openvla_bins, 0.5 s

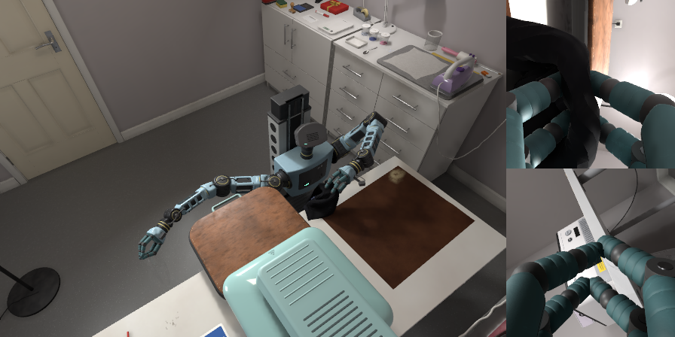R -485 378 1421, -48 72 -50, 52 70 49, 0, tips 16 4 128, 19 12 134, -19 4 132, -19 -5 132. L 337 89 1422, -76 61 -21, -23 -55 -80, 1, tips 18 0 128, 19 -16 129, -19 -18 130, -19 0 128. Camera 1991, -7 -66 -74

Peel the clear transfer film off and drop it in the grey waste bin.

184 155 130 112 75 117 0 128 128 128 128 128 128 128 128 128 128 128 128 128 128 128 128 128 128 0 128 128 128 128 128 128 128 128 128 128 128 128
